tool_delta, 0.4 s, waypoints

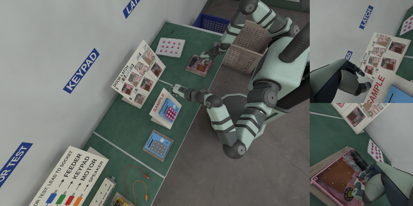R 189 1061 745, 0 100 -2, -83 2 56, 6, tips 15 26 90, 15 52 92, 6 37 61, -8 34 54. L -44 809 380, -51 86 11, 65 46 -60, 11, tips 13 -23 104, 12 -56 105, 5 -36 62, -8 -34 55. Base. Camera 1093, -17 91 37, 98 19 0

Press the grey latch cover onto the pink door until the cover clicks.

R497491492500500500499t500499500i500500500m500500501r500500501 L500500500500500500499t500500500i500500500m500500500r500500500 B500500500
